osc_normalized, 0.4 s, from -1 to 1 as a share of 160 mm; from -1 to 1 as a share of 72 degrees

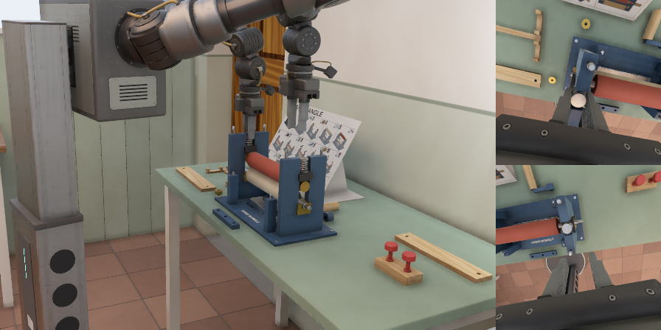R 417 -329 318, 0 0 -100, -13 -99 -1, 35. L 523 -1 220, 0 -1 -100, -20 -98 0, 23. Base. Camera -504 -1303 582, 60 76 -27, 79 -61 3

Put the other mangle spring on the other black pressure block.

[0.000, 0.000, 0.000, 0.000, 0.000, 0.000, 0.37, 0.001, 0.001, -0.018, 0.000, 0.000, 0.000, 0.37, 0.000, 0.000, 0.000]
